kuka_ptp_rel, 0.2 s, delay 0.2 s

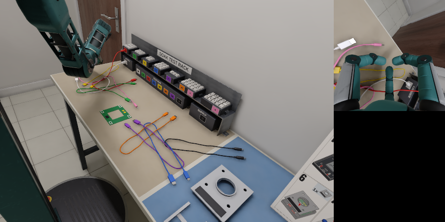R joints -45 21 90 39 -113 27, 339 417 78, 14 63 -76, 91 23 35, 17, tips 0 -17 136, 14 8 136, -15 8 136. Torso joints 692. Base. Camera -30 -603 554, 56 57 -60, 76 -64 9

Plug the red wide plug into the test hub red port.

PTP_REL {A1 1.40, A2 -2.26, A3 5.79, A4 -1.04, A5 1.79, A6 14.11}
GRIP(16.5)
